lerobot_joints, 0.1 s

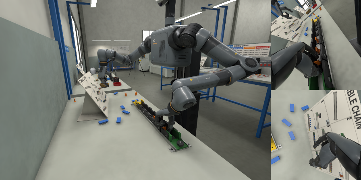R joints 29 54 -34 122 61 -101 24, 453 -206 189, -47 -30 -83, 71 43 -56, 25, tips 17 17 123, 26 75 125, 6 44 75, -13 41 66. L joints -45 41 7 131 74 -65 -72, 253 308 31, 4 0 -100, -33 94 -1, 21, tips 16 -21 123, 26 -71 125, 6 -44 75, -13 -40 67. Torso joints 789. Base. Camera 578 838 410, -30 -91 -27, -95 32 -3
{"right_j1.pos": 29.0, "right_j2.pos": 54.0, "right_j3.pos": -34.5, "right_j4.pos": 122.1, "right_j5.pos": 61.5, "right_j6.pos": -101.0, "right_j7.pos": 24.1, "right_grip.pos": 27, "right_thumb_x.pos": 16.6, "right_thumb_y.pos": 17.5, "right_thumb_z.pos": 123.4, "right_index_x.pos": 26.1, "right_index_y.pos": 74.7, "right_index_z.pos": 124.8, "right_middle_x.pos": 5.6, "right_middle_y.pos": 44.1, "right_middle_z.pos": 74.6, "right_ring_x.pos": -13.1, "right_ring_y.pos": 40.6, "right_ring_z.pos": 66.4, "left_j1.pos": -45.2, "left_j2.pos": 41.1, "left_j3.pos": 6.7, "left_j4.pos": 131.5, "left_j5.pos": 73.8, "left_j6.pos": -65.3, "left_j7.pos": -72.4, "left_grip.pos": 21, "left_thumb_x.pos": 16.3, "left_thumb_y.pos": -20.8, "left_thumb_z.pos": 123.2, "left_index_x.pos": 25.8, "left_index_y.pos": -71.5, "left_index_z.pos": 124.9, "left_middle_x.pos": 5.6, "left_middle_y.pos": -44.3, "left_middle_z.pos": 74.9, "left_ring_x.pos": -13.1, "left_ring_y.pos": -40.3, "left_ring_z.pos": 66.8, "t1.pos": 789.0, "forward.pos": 0.0, "left.pos": 0.0, "turn_left.pos": 0.0}

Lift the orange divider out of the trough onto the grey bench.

{"right_j1.pos": 29.0, "right_j2.pos": 54.0, "right_j3.pos": -34.5, "right_j4.pos": 122.1, "right_j5.pos": 61.5, "right_j6.pos": -101.0, "right_j7.pos": 24.1, "right_grip.pos": 26, "right_thumb_x.pos": 16.7, "right_thumb_y.pos": 17.0, "right_thumb_z.pos": 123.4, "right_index_x.pos": 25.6, "right_index_y.pos": 74.8, "right_index_z.pos": 124.8, "right_middle_x.pos": 5.6, "right_middle_y.pos": 44.2, "right_middle_z.pos": 74.4, "right_ring_x.pos": -13.2, "right_ring_y.pos": 40.2, "right_ring_z.pos": 65.8, "left_j1.pos": -45.6, "left_j2.pos": 40.8, "left_j3.pos": 6.4, "left_j4.pos": 132.3, "left_j5.pos": 72.8, "left_j6.pos": -64.8, "left_j7.pos": -71.6, "left_grip.pos": 15, "left_thumb_x.pos": 17.3, "left_thumb_y.pos": -24.7, "left_thumb_z.pos": 123.2, "left_index_x.pos": 25.8, "left_index_y.pos": -66.7, "left_index_z.pos": 124.9, "left_middle_x.pos": 5.6, "left_middle_y.pos": -44.2, "left_middle_z.pos": 75.2, "left_ring_x.pos": -13.1, "left_ring_y.pos": -40.3, "left_ring_z.pos": 66.9, "t1.pos": 789.0, "forward.pos": -0.1, "left.pos": 0.0, "turn_left.pos": 0.0}
